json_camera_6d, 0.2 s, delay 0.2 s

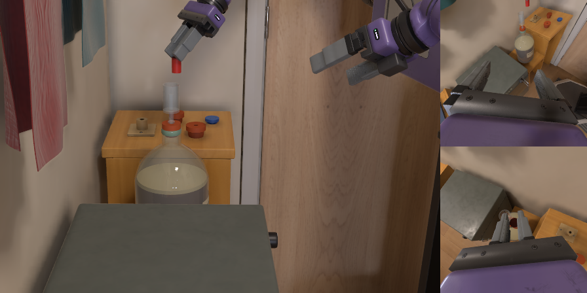R -97 -207 1410, -58 80 -15, -61 -30 74, 20. L 194 -128 1070, -69 33 64, 70 12 70, 94. Camera 583, 2 -93 -36
{"right": {"position": [-0.097, -0.207, 1.410], "rotation": [-0.547, -0.514, -0.660, -0.608, -0.298, 0.736], "gripper": 0.020}, "left": {"position": [0.194, -0.128, 1.070], "rotation": [-0.154, -0.938, 0.310, 0.703, 0.116, 0.701], "gripper": 0.094}}

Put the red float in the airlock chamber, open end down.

{"right": {"position": [-0.102, -0.195, 1.388], "rotation": [-0.547, -0.514, -0.661, -0.608, -0.298, 0.735], "gripper": 0.016}, "left": {"position": [0.194, -0.128, 1.070], "rotation": [-0.155, -0.938, 0.310, 0.703, 0.116, 0.702], "gripper": 0.094}}
